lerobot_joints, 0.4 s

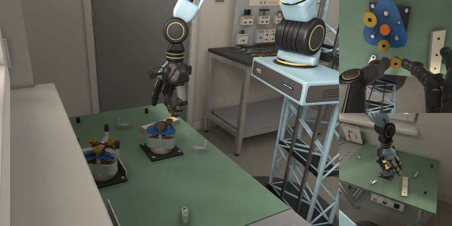R joints -23 27 -22 130 22 26 58, 546 38 144, 0 0 -100, 27 -96 0, 19, tips 0 -22 175, 30 95 177, 0 21 178, -30 100 174. Torso joints 480. Base. Camera 792 1020 562, -21 -89 -40, -98 22 2
{"j1.pos": -23.2, "j2.pos": 27.2, "j3.pos": -21.6, "j4.pos": 129.7, "j5.pos": 22.3, "j6.pos": 26.3, "j7.pos": 57.9, "grip.pos": 12, "thumb_x.pos": 0.0, "thumb_y.pos": -21.8, "thumb_z.pos": 175.5, "index_x.pos": 30.3, "index_y.pos": 94.6, "index_z.pos": 176.6, "middle_x.pos": 0.0, "middle_y.pos": 20.5, "middle_z.pos": 178.1, "ring_x.pos": -30.3, "ring_y.pos": 99.8, "ring_z.pos": 174.2, "t1.pos": 479.8, "forward.pos": 0.0, "left.pos": 0.0, "turn_left.pos": 0.0}

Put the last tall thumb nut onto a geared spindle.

{"j1.pos": -26.1, "j2.pos": 30.7, "j3.pos": -24.5, "j4.pos": 120.7, "j5.pos": 22.2, "j6.pos": 32.7, "j7.pos": 66.0, "grip.pos": 3, "thumb_x.pos": 0.0, "thumb_y.pos": -8.5, "thumb_z.pos": 170.9, "index_x.pos": 30.3, "index_y.pos": 94.5, "index_z.pos": 176.7, "middle_x.pos": 0.0, "middle_y.pos": -1.5, "middle_z.pos": 169.1, "ring_x.pos": -30.3, "ring_y.pos": 95.8, "ring_z.pos": 176.2, "t1.pos": 479.8, "forward.pos": 0.1, "left.pos": 0.0, "turn_left.pos": 0.0}
